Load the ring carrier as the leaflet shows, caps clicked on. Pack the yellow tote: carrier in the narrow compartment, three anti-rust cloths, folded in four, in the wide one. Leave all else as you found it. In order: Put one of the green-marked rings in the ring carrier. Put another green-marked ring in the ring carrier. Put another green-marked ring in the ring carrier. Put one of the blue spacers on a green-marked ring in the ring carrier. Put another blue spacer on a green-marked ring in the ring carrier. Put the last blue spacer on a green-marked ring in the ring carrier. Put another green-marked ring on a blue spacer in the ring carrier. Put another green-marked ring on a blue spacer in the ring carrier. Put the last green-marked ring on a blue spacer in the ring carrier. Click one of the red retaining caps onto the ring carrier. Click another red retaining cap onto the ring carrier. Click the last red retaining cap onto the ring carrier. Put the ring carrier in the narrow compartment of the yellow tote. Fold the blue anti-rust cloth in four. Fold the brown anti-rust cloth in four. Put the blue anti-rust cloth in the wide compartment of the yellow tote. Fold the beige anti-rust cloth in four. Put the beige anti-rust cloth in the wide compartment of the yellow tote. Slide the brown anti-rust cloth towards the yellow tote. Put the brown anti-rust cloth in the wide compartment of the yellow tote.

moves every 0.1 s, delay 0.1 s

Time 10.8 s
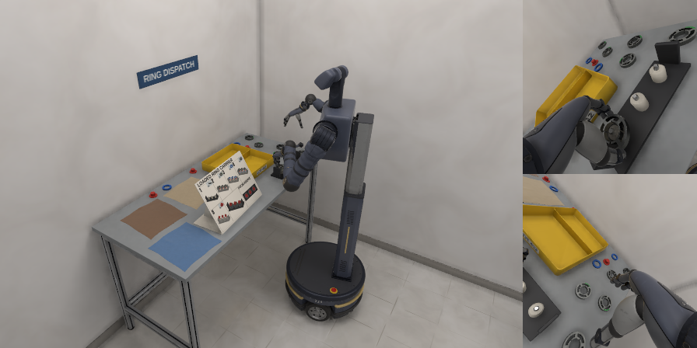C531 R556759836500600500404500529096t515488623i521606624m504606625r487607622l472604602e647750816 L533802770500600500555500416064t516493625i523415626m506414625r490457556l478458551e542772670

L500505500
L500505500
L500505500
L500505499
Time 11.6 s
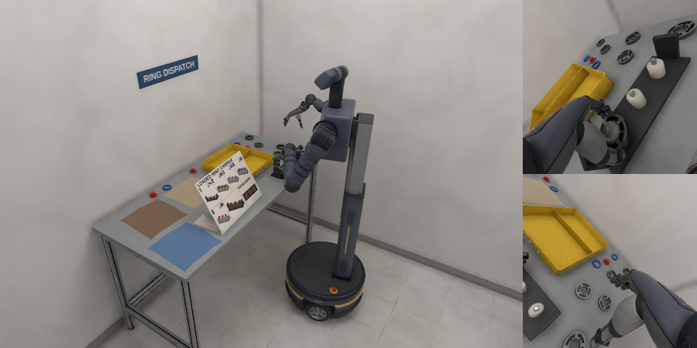C531 R556759836500600500404500529096t515488623i521606624m504606625r487607622l472604602e647750816 L533807770500600500555500416064t516493625i523415626m506414625r490457556l478458551e543773669

L500505500
L500505499
L500505499
L500505500
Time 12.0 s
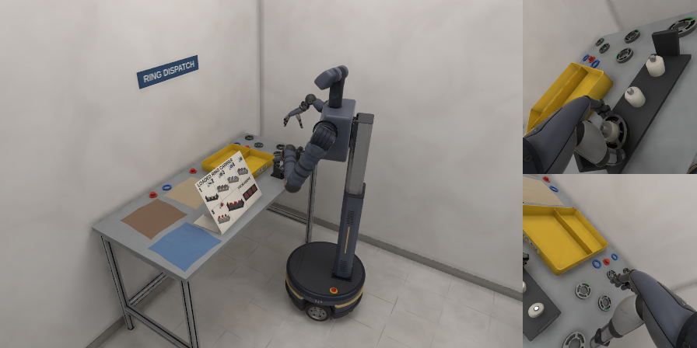C531 R556759836500600500404500529096t515488623i521606624m504606625r487607622l472604602e647750816 L533809770500600500555500416064t514493625i523415626m506414625r490457556l478458551e544773669

L500504500
hold
L500500500500500500500
hold
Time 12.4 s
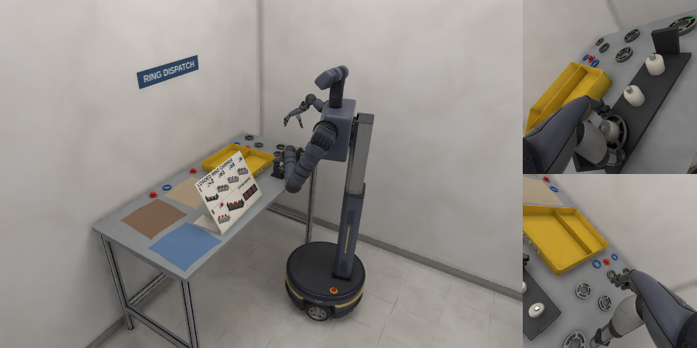C531 R556759835500600500404500529096t515488623i521606624m504606625r487607622l472604602e647750816 L533810770500600500555501416064t514493625i523416626m506414625r490457556l478458551e544773669

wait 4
Lt501483499i500508500m500509499
Lt501492500i500504500m500504500
Lt500501500i499500500m500499500
Lt500502500i499498500m500498500
Lt500502500i500497500m500497500
Lt500503500i500496500m500496500
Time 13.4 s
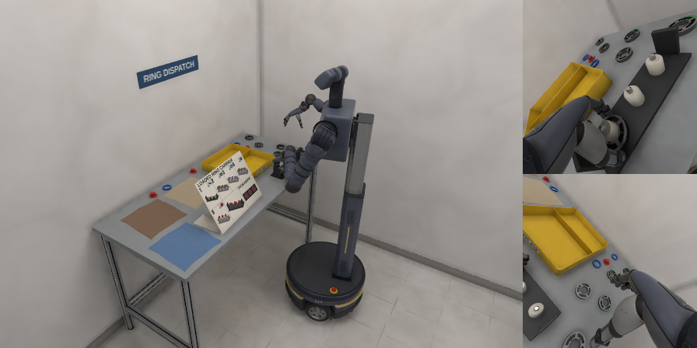C531 R556759836500600500404500529096t515488623i521606624m504606625r487607622l472604602e647750816 L533810770500600500555501416068t514496625i523413626m506413625r490457556l478458551e544774669

Lt500507500i500492500m500491500r500501502l500501502
Lt500505500i500493500m500491500r500501504l500501503
Lm500492500r500503505l501503504
Lt501500500m500497500r500501506l501501505
Lm500501500r500500504
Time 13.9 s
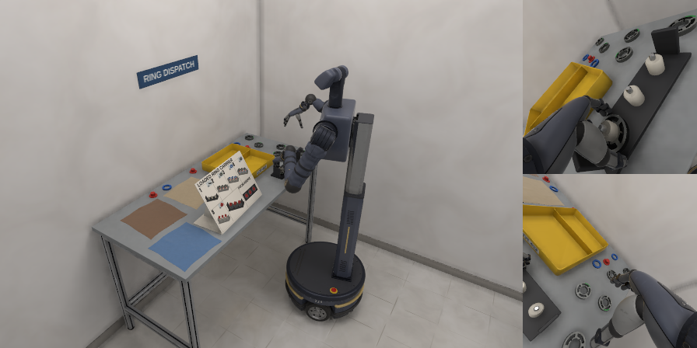C531 R556759836500600500404500529096t515488623i521606624m504606625r487607622l472604602e647750816 L533810770500600500555501416083t514502625i523406626m506403626r490459559l478460554e544774669

Lr500500504l500500503
Lm500502500r500500502
Lr500500502l500500502
hold
hold
